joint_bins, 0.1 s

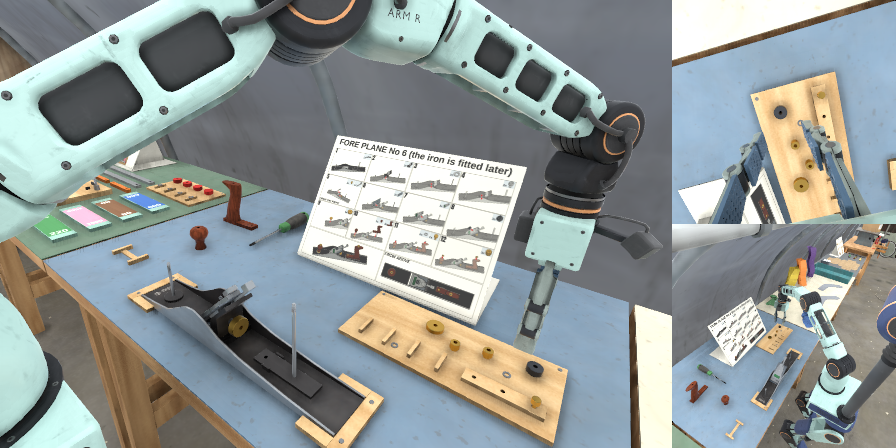R joints 28 54 -14 60 11 68 -131, 558 -368 87, -1 0 -100, -100 0 1, 54. Torso joints 310. Base. Camera 43 -379 423, 74 53 -41, 59 -80 4

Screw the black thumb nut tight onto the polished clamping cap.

128 129 128 126 128 129 128 99 128 128 128 128
